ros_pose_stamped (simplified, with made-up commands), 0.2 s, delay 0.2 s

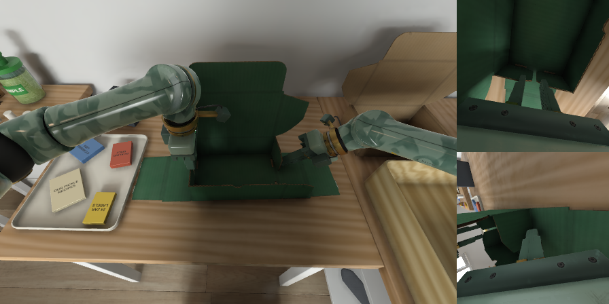R 507 -159 26, 10 72 -69, 13 -70 -71, 0. L 476 93 79, 4 0 -100, -100 -3 -4, 28. Base. Head 0 52. Camera 170 -1 491, 62 0 -78, 0 -100 0
right_pose: {position: {x: 0.5075, y: -0.1590, z: 0.0263}, orientation: {x: -0.918, y: -0.042, z: -0.071, w: 0.388}}
right_gripper: {position: 0.0000}
left_pose: {position: {x: 0.4759, y: 0.0927, z: 0.0788}, orientation: {x: -0.716, y: 0.698, z: -0.014, w: 0.014}}
left_gripper: {position: 0.0282}
base: {forward: 0.0000, left: 0.0000, turn_left: 0.000}
head: {pan: 0.000, tilt: 0.902}

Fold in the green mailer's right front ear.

right_pose: {position: {x: 0.4854, y: -0.1853, z: 0.0292}, orientation: {x: -0.933, y: -0.041, z: -0.072, w: 0.350}}
left_pose: {position: {x: 0.4782, y: 0.0944, z: 0.0644}, orientation: {x: -0.717, y: 0.697, z: -0.009, w: 0.012}}
left_gripper: {position: 0.0318}
base: {forward: -0.0001, left: 0.0001, turn_left: 0.000}
head: {pan: -0.002, tilt: 0.902}
